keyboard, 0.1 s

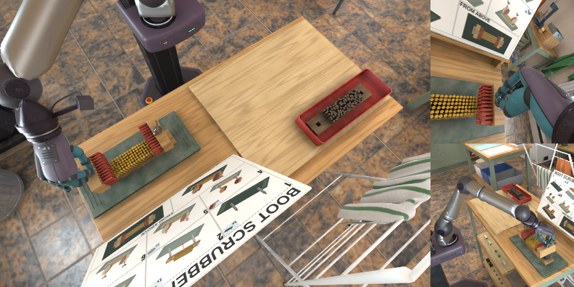R -314 519 97, 0 100 -2, 18 -2 -98, 0, tips 15 34 122, 21 46 124, 4 52 127, -13 49 122, -28 85 110. Base. Camera 660, 1 95 32, 100 -1 0

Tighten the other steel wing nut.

> s1 e6 thumb 1 -1 0
